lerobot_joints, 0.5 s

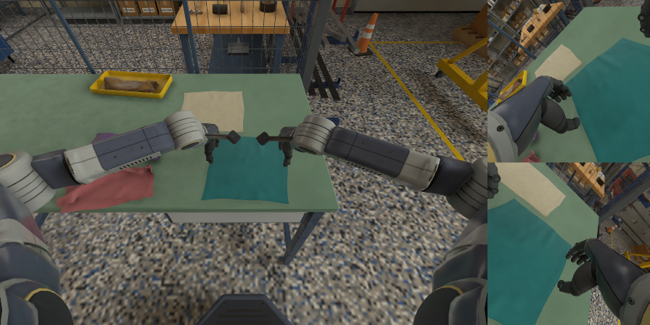R joints 41 74 -95 99 39 -69 65, 546 -128 931, 3 0 -100, 100 2 3, 51, tips 15 14 124, 21 80 126, 4 80 125, -13 80 122, -27 82 109. L joints 36 74 -93 95 41 -67 61, 557 97 932, 3 0 -100, -99 11 -3, 51, tips 15 -14 124, 21 -80 125, 4 -80 125, -12 -80 122, -28 -82 110. Torso joints 601. Base. Head 0 52. Camera 109 0 1455, 61 0 -79, 0 -100 0
{"right_j1.pos": 40.7, "right_j2.pos": 74.3, "right_j3.pos": -94.7, "right_j4.pos": 98.8, "right_j5.pos": 39.2, "right_j6.pos": -68.8, "right_j7.pos": 65.3, "right_grip.pos": 53, "right_thumb_x.pos": 14.9, "right_thumb_y.pos": 13.9, "right_thumb_z.pos": 124.2, "right_index_x.pos": 21.1, "right_index_y.pos": 80.0, "right_index_z.pos": 125.5, "right_middle_x.pos": 3.7, "right_middle_y.pos": 80.5, "right_middle_z.pos": 125.2, "right_ring_x.pos": -12.6, "right_ring_y.pos": 80.5, "right_ring_z.pos": 121.6, "right_little_x.pos": -27.3, "right_little_y.pos": 82.2, "right_little_z.pos": 109.1, "left_j1.pos": 35.7, "left_j2.pos": 74.1, "left_j3.pos": -93.1, "left_j4.pos": 94.9, "left_j5.pos": 40.6, "left_j6.pos": -66.7, "left_j7.pos": 61.0, "left_grip.pos": 53, "left_thumb_x.pos": 15.4, "left_thumb_y.pos": -14.2, "left_thumb_z.pos": 124.3, "left_index_x.pos": 21.1, "left_index_y.pos": -80.0, "left_index_z.pos": 125.5, "left_middle_x.pos": 3.9, "left_middle_y.pos": -80.1, "left_middle_z.pos": 125.2, "left_ring_x.pos": -12.2, "left_ring_y.pos": -80.4, "left_ring_z.pos": 121.9, "left_little_x.pos": -28.0, "left_little_y.pos": -81.8, "left_little_z.pos": 109.5, "t1.pos": 600.7, "forward.pos": 0.0, "left.pos": 0.0, "turn_left.pos": 0.0, "pan.pos": -0.1, "tilt.pos": 52.1}

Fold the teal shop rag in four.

{"right_j1.pos": 39.8, "right_j2.pos": 69.1, "right_j3.pos": -99.2, "right_j4.pos": 93.6, "right_j5.pos": 34.0, "right_j6.pos": -64.3, "right_j7.pos": 67.1, "right_grip.pos": 49, "right_thumb_x.pos": 14.6, "right_thumb_y.pos": 15.9, "right_thumb_z.pos": 124.8, "right_index_x.pos": 21.1, "right_index_y.pos": 77.8, "right_index_z.pos": 126.0, "right_middle_x.pos": 3.8, "right_middle_y.pos": 78.2, "right_middle_z.pos": 125.7, "right_ring_x.pos": -12.6, "right_ring_y.pos": 77.9, "right_ring_z.pos": 121.6, "right_little_x.pos": -27.3, "right_little_y.pos": 79.8, "right_little_z.pos": 109.1, "left_j1.pos": 34.1, "left_j2.pos": 69.6, "left_j3.pos": -97.2, "left_j4.pos": 88.9, "left_j5.pos": 37.1, "left_j6.pos": -61.8, "left_j7.pos": 61.3, "left_grip.pos": 48, "left_thumb_x.pos": 15.4, "left_thumb_y.pos": -16.3, "left_thumb_z.pos": 124.1, "left_index_x.pos": 21.1, "left_index_y.pos": -78.0, "left_index_z.pos": 125.5, "left_middle_x.pos": 4.0, "left_middle_y.pos": -77.4, "left_middle_z.pos": 125.0, "left_ring_x.pos": -12.2, "left_ring_y.pos": -77.9, "left_ring_z.pos": 121.9, "left_little_x.pos": -28.0, "left_little_y.pos": -80.2, "left_little_z.pos": 109.5, "t1.pos": 600.5, "forward.pos": 0.0, "left.pos": -0.1, "turn_left.pos": 0.0, "pan.pos": -0.1, "tilt.pos": 52.1}
